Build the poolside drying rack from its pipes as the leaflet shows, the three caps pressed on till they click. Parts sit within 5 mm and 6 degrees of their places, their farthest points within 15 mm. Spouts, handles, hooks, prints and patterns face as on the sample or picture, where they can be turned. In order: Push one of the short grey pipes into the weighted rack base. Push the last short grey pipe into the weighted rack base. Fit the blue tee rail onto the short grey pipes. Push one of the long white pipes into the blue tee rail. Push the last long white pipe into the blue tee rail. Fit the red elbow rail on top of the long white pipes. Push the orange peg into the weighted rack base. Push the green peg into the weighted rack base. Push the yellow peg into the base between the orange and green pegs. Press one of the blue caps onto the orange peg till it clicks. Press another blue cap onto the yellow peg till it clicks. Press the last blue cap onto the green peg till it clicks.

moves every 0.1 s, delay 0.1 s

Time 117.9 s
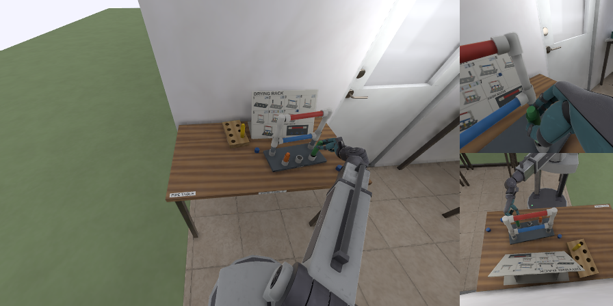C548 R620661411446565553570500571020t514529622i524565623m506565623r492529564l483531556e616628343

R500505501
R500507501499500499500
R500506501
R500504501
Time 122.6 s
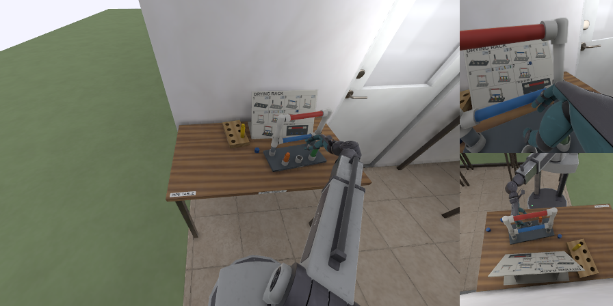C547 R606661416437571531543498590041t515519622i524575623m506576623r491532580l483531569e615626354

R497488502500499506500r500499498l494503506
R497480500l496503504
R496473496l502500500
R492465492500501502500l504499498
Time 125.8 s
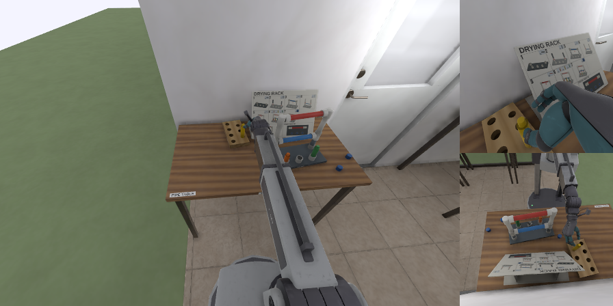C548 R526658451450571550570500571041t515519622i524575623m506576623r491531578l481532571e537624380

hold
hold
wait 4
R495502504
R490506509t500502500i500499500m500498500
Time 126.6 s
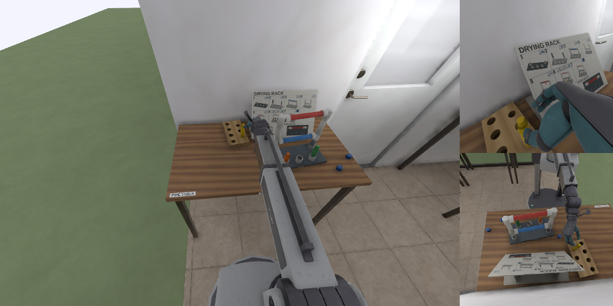C548 R526659451450571550570500571041t515519622i524575623m506576623r491531578l481532571e537624380

R487513511t500506500i500496500m500495500
R489517510500500501500
R492516506t500505500i500496500m500495500
R497513502t500505500i500496500m500495500
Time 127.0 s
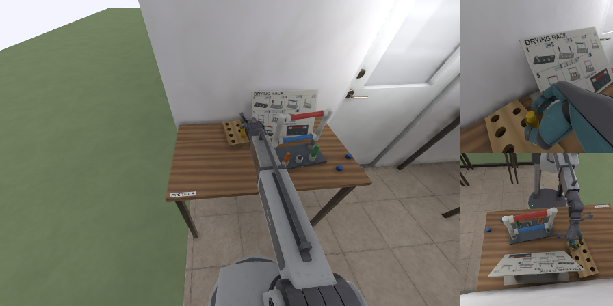C548 R521665455449571550570500571032t515524622i524572623m506571623r491531578l481532571e533628384

R500507501t500504500i500496500m500495500
Rt500505500i500496500m500495500
Rt500505500i500496500m500495500
Rt500500499i500496500m501500500
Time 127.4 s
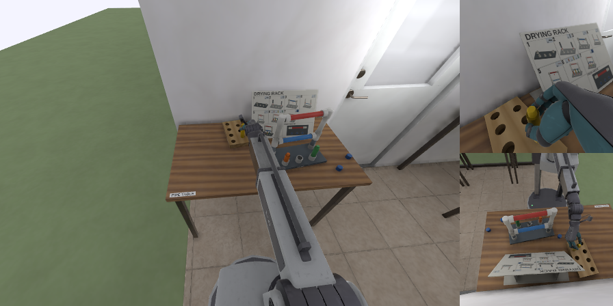C548 R520667455449570550570500571023t515528623i524567623m506566623r491531578l481532571e532631385

Ri500495500
Rt500509497i500498499m500495498r500500499l501500499
Rt501516496i499496499m499492498r500499496l502500497
Rl502500496
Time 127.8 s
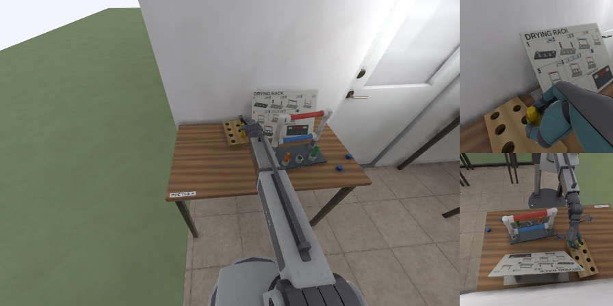C548 R520667455449571550570500571022t515528622i524565623m506566623r491531577l481532570e532631385

Rm500493497r500499496l502500496
Ri499494498m500492497r500499496l502500496
Rr500499496l502500496
Rm500491497r500499496l501500496
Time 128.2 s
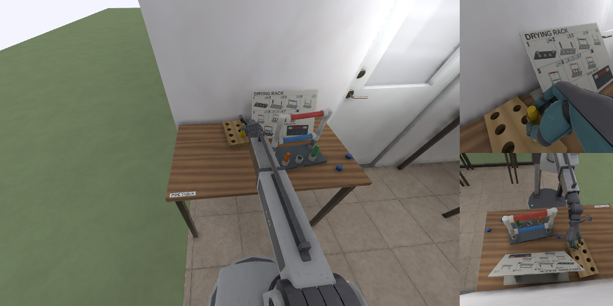C548 R520667455449571550570500571021t515530622i523565623m506566623r491530573l483531565e532631385

R501498500t501514496r500499496l501499496
R501491500r500499496l501500496
R501482500t501515495m499491497r500499496l501500496
R502474499r500500496
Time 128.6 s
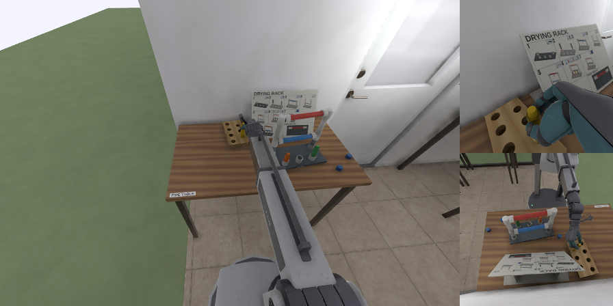C548 R520665455449571550570500571021t515530622i523565622m507566623r492528568l483531559e532630385

R503469498i499494499r500500496
R507462492t502516495m500490497
R511457485i499493499m500490496r500500497
R515455478
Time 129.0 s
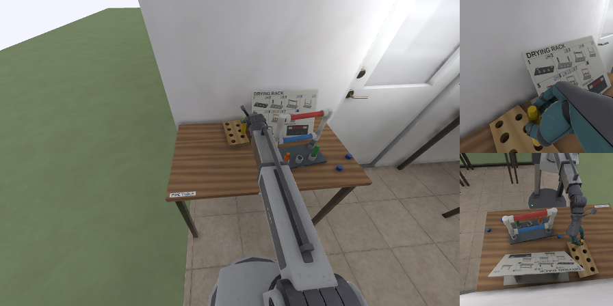C548 R522651453450571550570500571020t516530622i523565623m507566623r492528565l483531557e533619383

R518456474t501517494i499492498m499489496
R520457471r500501498
R520458471
R519459471
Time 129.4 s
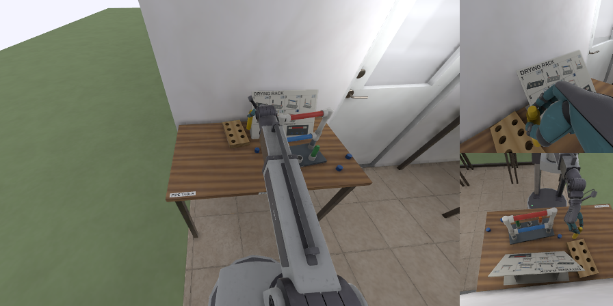C548 R530632441450571550571500571020t516530622i523565623m506565623r492528565l483531556e539604372

R519460471
R520459471
R521459471
R522461470
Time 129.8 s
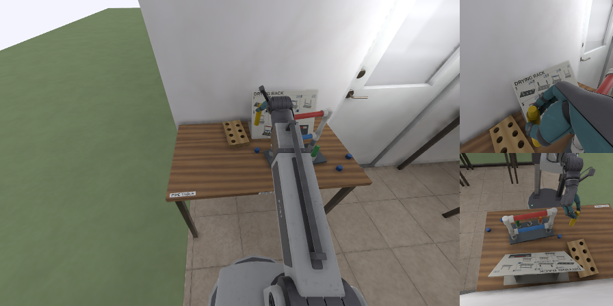C548 R538615428450571550571500571020t516530622i523565623m506565623r492529564l483531556e546590360

R525463470
R528466471
R532471471
R538483472t500517494
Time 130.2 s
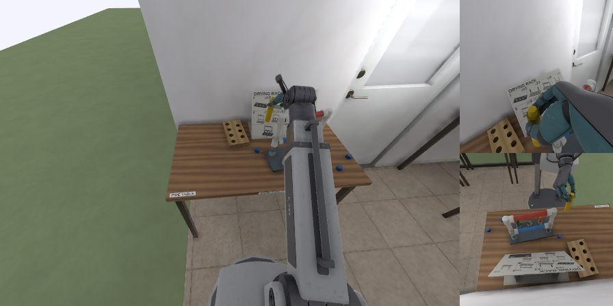C548 R549600415450571550571500571020t516530622i523565623m506565623r492529564l483531556e554577348

R544496474
R545513481
R543526488
R538536494
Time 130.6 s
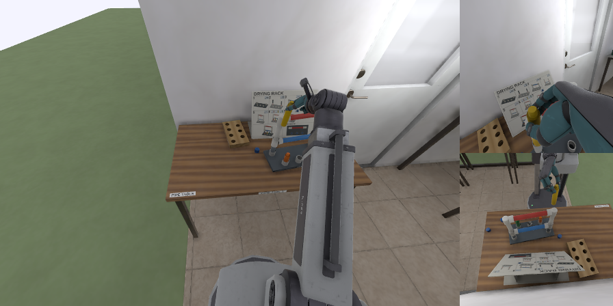C548 R566601405449570550570501571020t515530622i523565623m506565623r492529564l483531556e568576338

R535541498
R532544501
R530545502
R528545503
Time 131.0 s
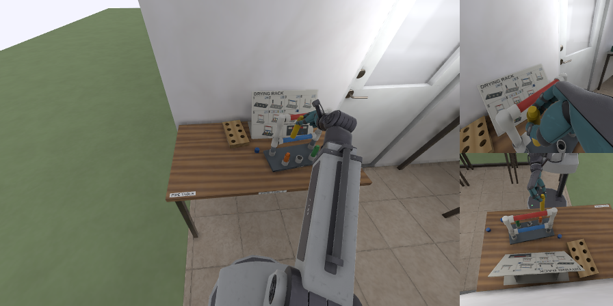C548 R581619405449570549570501571020t515530622i523565623m506565623r492529564l483531556e580590336

R527546504
R525547504
R524546504500501499500
R522541502
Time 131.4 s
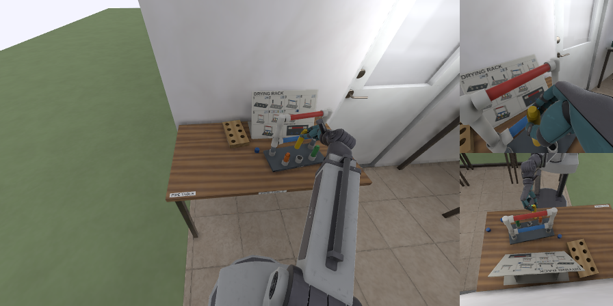C548 R592639406449570549570501571020t515530622i523565623m506565623r492529564l483531556e589607337

R519535501
R515526500t499517495
R510518500
R505509500
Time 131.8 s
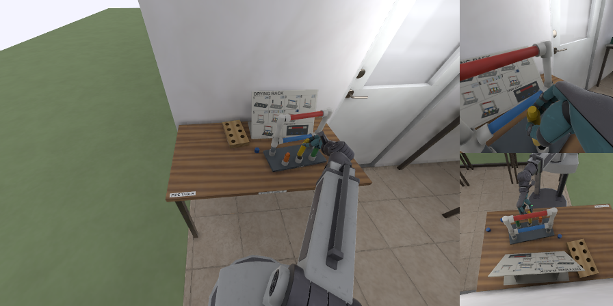C548 R599653406449570550570500571020t514530622i523565623m506565623r492529564l483531556e595619338

hold
hold
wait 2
Rt502517494i500494499
hold
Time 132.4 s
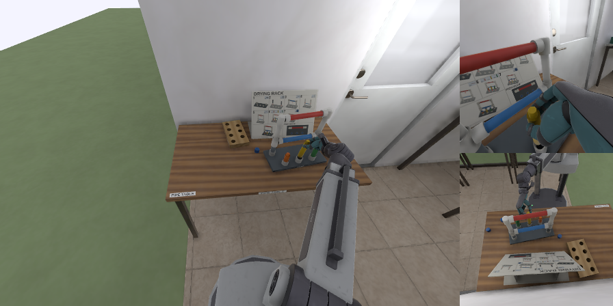C548 R600655406450571550571500571020t514530622i523564622m506566623r492529564l483531556e596621338

hold
hold
hold
R499500501
hold
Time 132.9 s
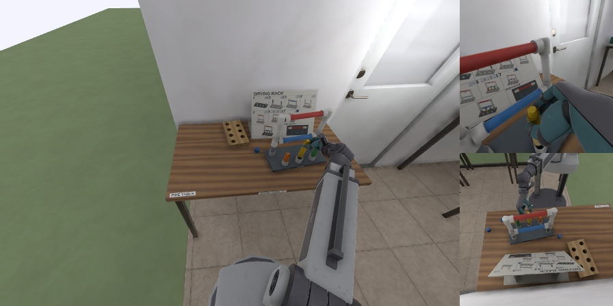C548 R600655406450571550571500571020t515530622i524565623m506566623r492529564l483531556e596621338

hold
hold
R500501501498500499500
R500504501497500499500
R500506502497500499500
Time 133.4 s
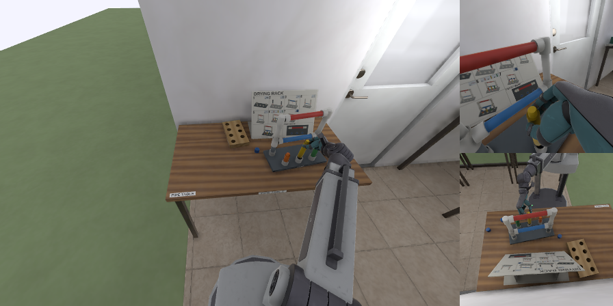C548 R599655406450571549571501571020t515530622i524565623m506566623r492529564l483531556e596621338

R500507501
R500507501
R500506501
hold
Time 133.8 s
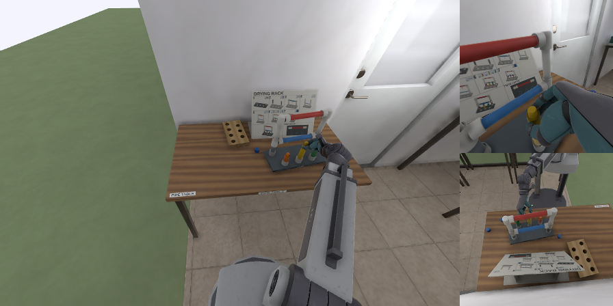C548 R599658406451573547571502571020t515530622i524565623m506566623r492529564l483531556e595622339

R500501500
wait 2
Rt500513496i499494499m500491497
Rt500504499i500498500m500497499r500500499
Rt500499500i500501500m500501500r500500499l499500500
R500501501r499500500l499500500
Ri500501500m500501500r499500500l501500500
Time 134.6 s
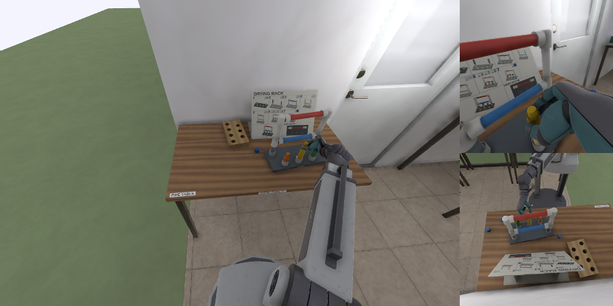C548 R600659406451573548571502571022t515529623i524566623m507567623r492529564l483531556e595623339

Rt500499500i500501500m500501500r501500500l501500500
Rt500497500i500503500m500503500r501500500
Rt500494500i500505500m500505500r500500503l500500502
Rt500496500i500504500m500503500r499501507l500500508
Ri500502500r499501505l499501510
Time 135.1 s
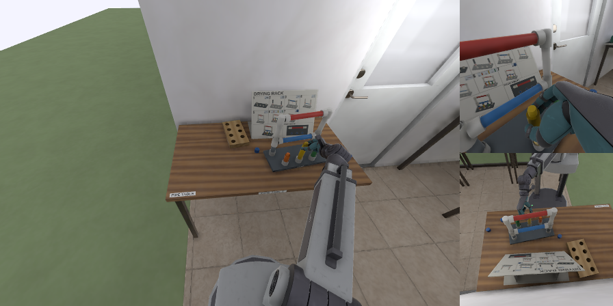C548 R599659406451573547571502571030t515525623i524569623m507570624r493529565l483531557e595623339

Rt500500499l500500505
Rm500499499r500501503l500500505
Rt500501500r500501503l500500505
Rr500501503l500501506
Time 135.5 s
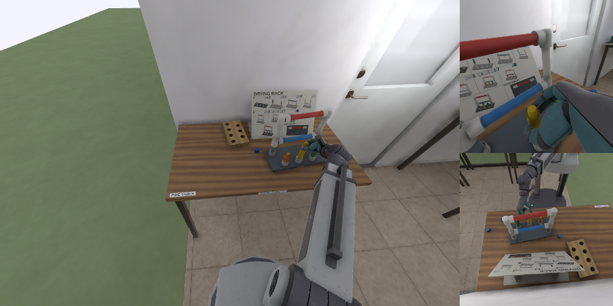C548 R599659406451573547571502571033t515524622i524571623m507571623r492530573l482531566e595623339

R500498501t500499500i499502500m500502500r499501503l500501502
R498491503500498500500t500496500i499504500m500505500r499501503l500501502
R495484505500496500500i500504500l500501502
R491480507500492500500r500500501
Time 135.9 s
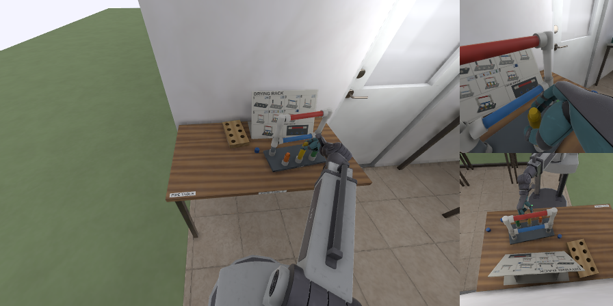C548 R599657407450573546569502572037t515522622i523574623m507574623r491532577l481532569e595622339

R486480507501488500500
R481485506501485500500
R478491504501484499500
R478497504501486500500
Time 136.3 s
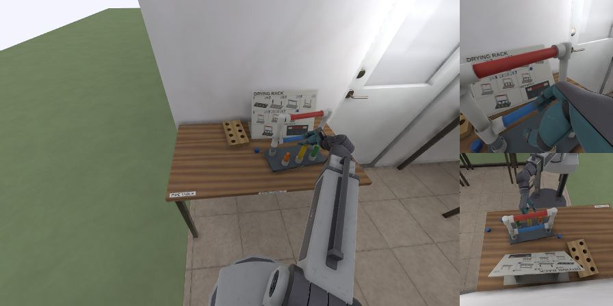C548 R591650409443573537555501583040t515520622i524576623m507576623r491532578l481532570e596616343

R480501504501489500500
R487506503500493500500
R495509501500496500500
R499511500
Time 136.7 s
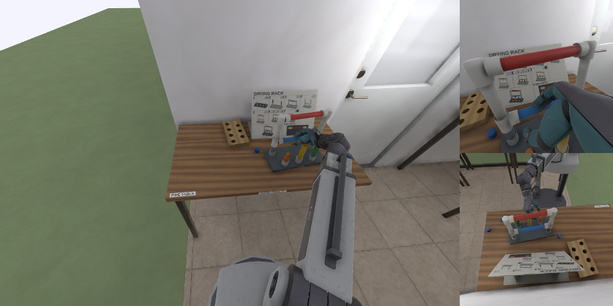C548 R584651410439573529543500590040t515520622i524576623m507576623r491532578l481532570e595616346

R500513501
R500517502
R499519502l499501502
R498521502
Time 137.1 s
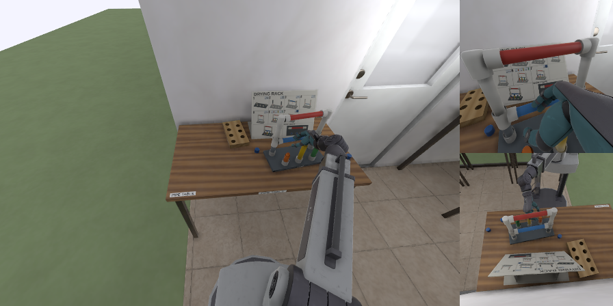C548 R585654410441575529542498591040t515520622i524576623m507576623r491532579l485532568e596619347

R498522502
R498521501l495501504
R498519501
Rl494501505
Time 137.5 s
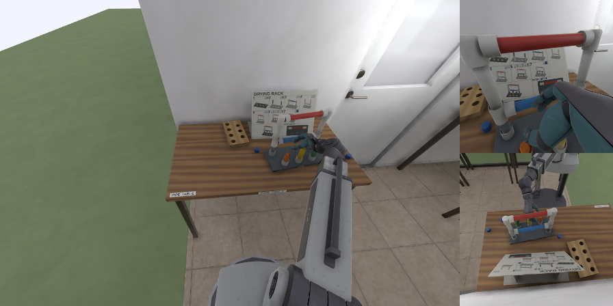C548 R585659410442576529542498591041t515520622i524576623m507576623r491532579l487532567e595622347

Rl493501505
Rl492501506
Rl492501506
R497509502l492502506
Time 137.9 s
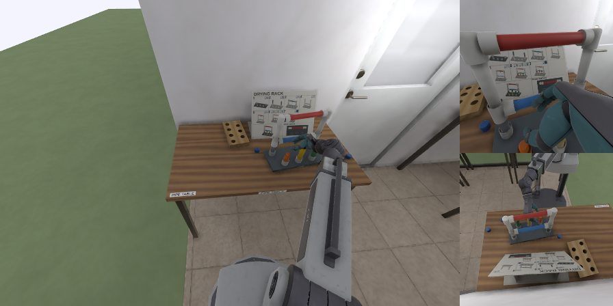C547 R585657411443577529542497591041t515520622i524576623m507576623r491532580l484531569e595620349

R497500502r501499497
R497489502l494503505
R498481501500500506500l496502503
R500474498r500499500l501501500
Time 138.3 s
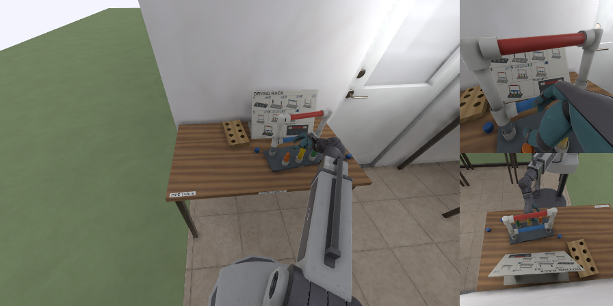C548 R584657410440575529542499591041t515520622i524576623m507576623r491532578l476533574e595622347

R498467493500502502500l504500498
R496458491501505501500l505500498
R491453490500508501500
R486450492500510501500l502499498
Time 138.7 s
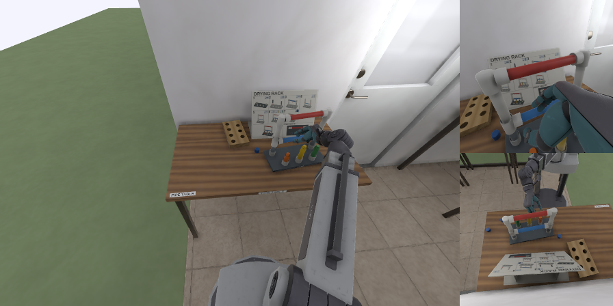C548 R583641406440573532547500588041t515520622i524576623m507576623r491531578l480533572e593611343

R479451496500512501500l501499499
R474453500500514500500
R469458504500516500500l501500500
R467466506500517501500
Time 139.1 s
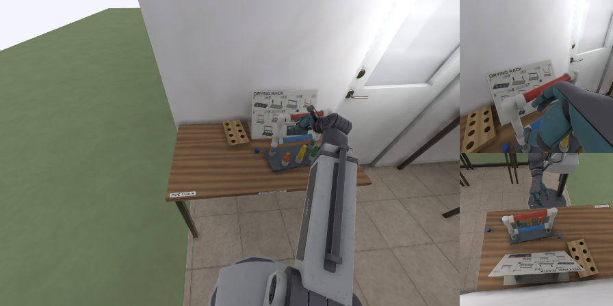C548 R574621405448574543563500577041t515520622i524576623m507576623r491531578l481532571e580594338

R466475507500518501500
R466484507500519500500
R468495507500519500500
R471504506500518501500
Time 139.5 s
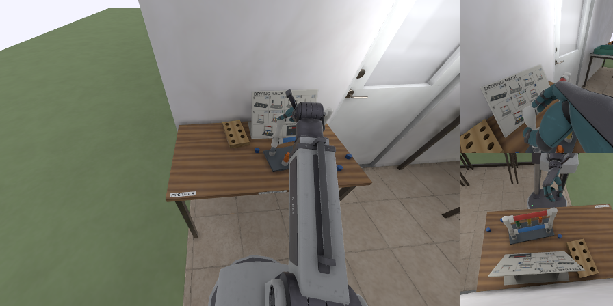C548 R560611408461573556582500557041t515520622i524576623m507576623r491531578l481532571e559585339

R474513504500518501500
R476520503500519500500
R479528502500519500500
R481534502500519500500
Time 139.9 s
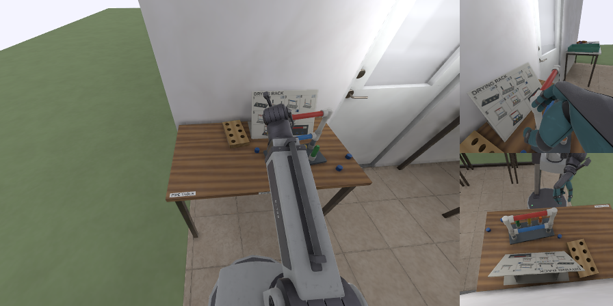C548 R549618409478573565595500532041t515520622i524576623m507576623r491531578l481532571e540589342

R483541503499518500500
R486546504499518500500
R488550506499518501500
R490552508499518501500
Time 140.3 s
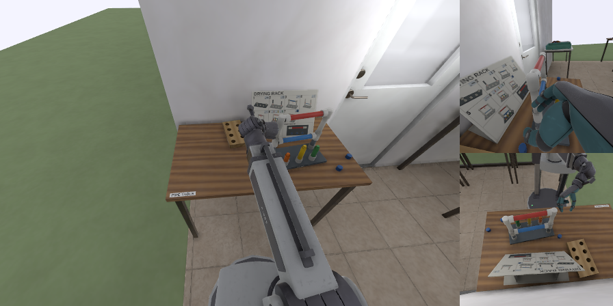C548 R542636411497573568600500505041t515520622i524576623m507576623r491531578l481532571e525603348

R492551511499516500500
R493551513499515500500
R494551516499514501500
R494549518499512501500
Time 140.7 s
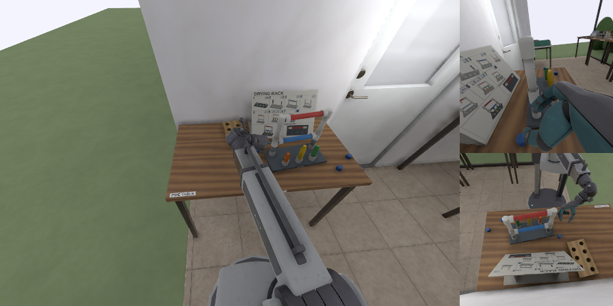C547 R539656416513573567598500482041t515520622i524576623m507576623r491531578l481532571e514618360

R495545517499510500500
R496538515499508500500
R497528510500505501500
R498518506500503501500
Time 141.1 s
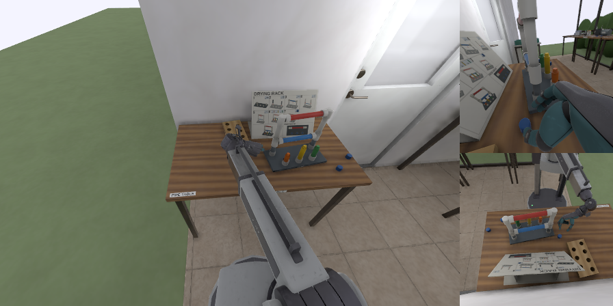C547 R537674423522573565595500468041t515520622i524576623m507576623r491531578l481532571e508634373

R500508502
hold
hold
hold
hold
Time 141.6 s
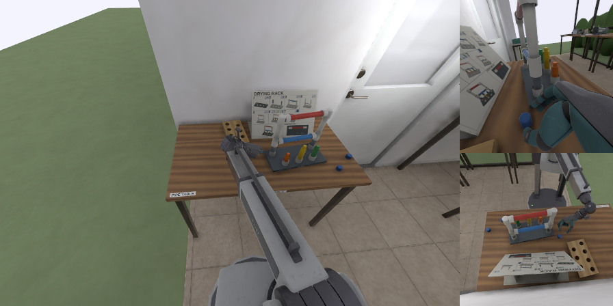C547 R536678424523573565594500467041t515520622i524576623m507576623r491531578l481532571e507639376

R506502507500501500500
R511505512499503500500
R513511515499505500500
R512516515500506500500t500502500i500497500m500499500
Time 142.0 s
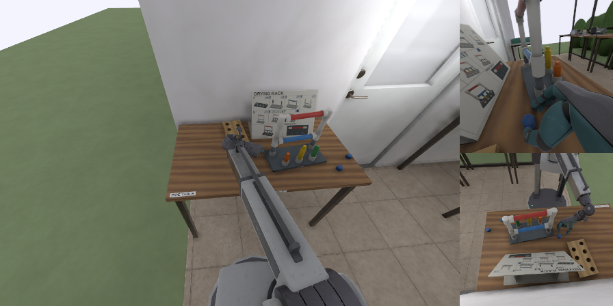C547 R539679427525573563593500464041t515520622i524576623m507576623r491531578l481532571e508640379

R508516510500505500500t500505500i500494500m500495500
R505513504i500494500
R502507501t500505500i500494500m500495500
R501502500t500504500i500494500m500495500
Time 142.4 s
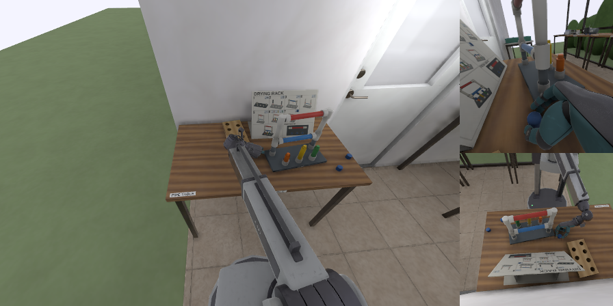C547 R542686430528573562591500459031t515524622i524570623m507571623r491531578l481532571e509645386

R501499500500500500500t499504500i500494500m500495500
R501499500t499501500i500493499m500495500
Rt500503499i499497500m500499500
Rt501511497i499496499m499497499r500500497l501500498
